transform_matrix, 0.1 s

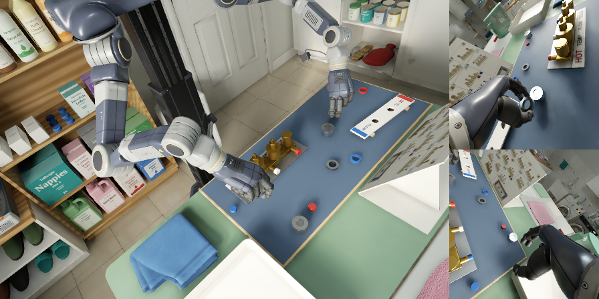R 542 -169 188, 0 0 -100, 82 57 0, 52, tips 15 13 124, 24 80 125, 6 80 126, -10 40 66, -21 39 60. L 469 291 90, 0 0 -100, -67 74 0, 31, tips 15 -23 124, 24 -69 125, 6 -69 125, -10 -41 57, -22 -41 52. Base. Camera 894 -388 780, -62 33 -71, 64 74 -22
right matrix: -0.572 0.820 -0.004 0.542 0.820 0.572 0.001 -0.169 0.003 -0.002 -1.000 0.188; gripper: 0.052; thumb: 0.015 0.013 0.124; index: 0.024 0.080 0.125; middle: 0.006 0.080 0.126; ring: -0.010 0.040 0.066; little: -0.021 0.039 0.060
left matrix: -0.741 -0.671 0.003 0.469 -0.671 0.741 0.004 0.291 -0.005 0.001 -1.000 0.090; gripper: 0.031; thumb: 0.015 -0.023 0.124; index: 0.024 -0.069 0.125; middle: 0.006 -0.069 0.125; ring: -0.010 -0.041 0.057; little: -0.022 -0.041 0.052
base: 0.000 0.000 0.000

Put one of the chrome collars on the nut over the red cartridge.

right matrix: -0.572 0.820 -0.003 0.542 0.820 0.572 0.001 -0.169 0.003 -0.002 -1.000 0.189; thumb: 0.016 0.013 0.125; ring: -0.010 0.041 0.066
left matrix: -0.741 -0.671 0.002 0.459 -0.671 0.741 -0.001 0.242 -0.001 -0.002 -1.000 0.103; gripper: 0.016; thumb: 0.016 -0.036 0.121; index: 0.023 -0.062 0.123; middle: 0.006 -0.064 0.123; ring: -0.011 -0.041 0.057; little: -0.021 -0.041 0.051
